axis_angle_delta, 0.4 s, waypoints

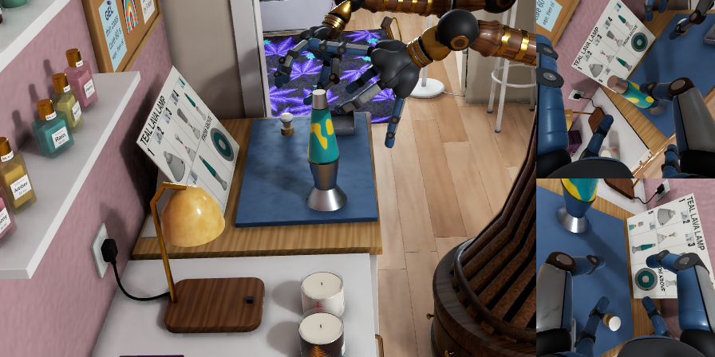R 647 -133 207, 62 45 -64, 62 -79 5, 103, tips 0 -62 179, 61 0 179, 0 61 179, -61 0 179. L 579 149 299, 73 -38 -57, -46 -89 0, 76, tips 0 47 179, 142 0 161, 0 -48 179, -143 0 161. Base. Camera 887 1554 993, -7 -85 -53, -98 14 -10

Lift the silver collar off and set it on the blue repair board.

right position: 0.0 0.0 0.0; gripper: 10.4; thumb: 0.0 0.1 0.0; index: 0.0 0.0 0.0; middle: 0.0 0.0 0.0; ring: 0.0 0.0 0.0
left position: 3.9 -2.5 -3.1; gripper: 6.2; thumb: 0.0 -0.8 0.0; index: 0.3 0.0 -0.3; middle: 0.0 0.8 0.0; ring: -0.3 0.0 -0.3
base: 0.0 0.0 0.0
